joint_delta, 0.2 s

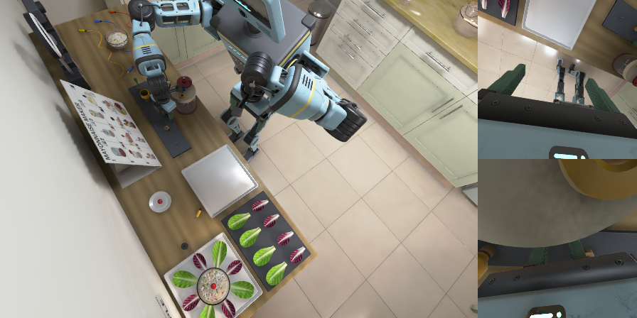R joints 126 31 -107 99 -86 76 62, 510 -135 876, 0 0 -100, -9 100 0, 33. L joints 157 48 -92 105 124 -109 62, 412 240 1183, 0 0 -100, 0 -100 0, 110. Torso joints 392. Base. Camera 774 469 1819, -34 -20 -92, -70 71 10

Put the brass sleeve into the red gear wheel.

R500499500500500501500467
